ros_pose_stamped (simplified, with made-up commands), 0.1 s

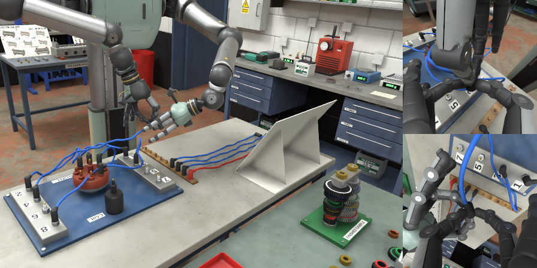R 464 -75 223, 19 35 -92, -79 -49 -35, 10, tips 0 -14 144, 23 95 135, 0 14 146, -23 95 135. L 471 -68 201, -51 -70 -49, -80 59 -1, 11, tips 0 17 129, 23 -84 143, 0 -11 132, -23 -78 145. Base. Camera 1455 -568 672, -74 53 -41, 56 82 6
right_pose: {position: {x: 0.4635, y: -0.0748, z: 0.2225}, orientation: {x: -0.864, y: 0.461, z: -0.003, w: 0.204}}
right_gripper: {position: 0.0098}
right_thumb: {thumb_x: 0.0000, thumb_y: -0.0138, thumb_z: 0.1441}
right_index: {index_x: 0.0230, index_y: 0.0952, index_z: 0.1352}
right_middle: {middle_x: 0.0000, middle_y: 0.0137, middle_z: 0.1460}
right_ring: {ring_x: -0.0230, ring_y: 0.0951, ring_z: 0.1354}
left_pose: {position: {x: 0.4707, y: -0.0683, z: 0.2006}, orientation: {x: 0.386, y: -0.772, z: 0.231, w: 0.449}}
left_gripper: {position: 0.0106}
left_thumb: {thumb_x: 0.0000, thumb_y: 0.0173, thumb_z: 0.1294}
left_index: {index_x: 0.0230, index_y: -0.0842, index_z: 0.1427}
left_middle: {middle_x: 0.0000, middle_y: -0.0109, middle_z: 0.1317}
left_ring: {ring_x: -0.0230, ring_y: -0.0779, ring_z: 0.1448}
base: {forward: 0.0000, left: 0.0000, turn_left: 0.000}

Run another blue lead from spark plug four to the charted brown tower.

right_pose: {position: {x: 0.4638, y: -0.0746, z: 0.2228}, orientation: {x: -0.864, y: 0.460, z: -0.003, w: 0.203}}
right_gripper: {position: 0.0000}
right_thumb: {thumb_x: 0.0000, thumb_y: 0.0080, thumb_z: 0.1326}
right_index: {index_x: 0.0230, index_y: 0.0882, index_z: 0.1397}
right_middle: {middle_x: 0.0000, middle_y: -0.0212, middle_z: 0.1253}
right_ring: {ring_x: -0.0230, ring_y: 0.0882, ring_z: 0.1399}
left_pose: {position: {x: 0.4710, y: -0.0681, z: 0.2006}, orientation: {x: 0.386, y: -0.772, z: 0.231, w: 0.449}}
left_gripper: {position: 0.0123}
left_thumb: {thumb_x: 0.0000, thumb_y: 0.0176, thumb_z: 0.1293}
left_index: {index_x: 0.0230, index_y: -0.0816, index_z: 0.1445}
left_middle: {middle_x: 0.0000, middle_y: -0.0125, middle_z: 0.1316}
left_ring: {ring_x: -0.0230, ring_y: -0.0776, ring_z: 0.1450}
base: {forward: -0.0001, left: 0.0000, turn_left: 0.000}
